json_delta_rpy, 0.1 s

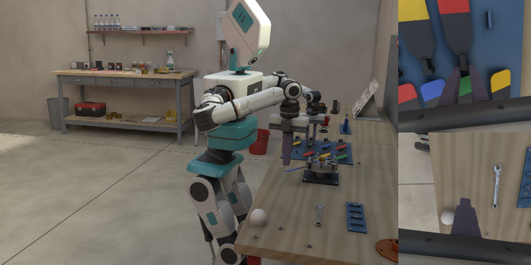R 405 -399 184, 0 0 -100, 100 -1 0, 0. L 338 380 31, 0 0 -100, -99 -14 0, 20. Base. Camera 730 -1723 651, -44 86 -26, 89 45 -1

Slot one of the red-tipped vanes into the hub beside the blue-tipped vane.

{"left": {"position": {"x": 1.0, "y": -2.4, "z": 18.9}, "grip": 0.00}}
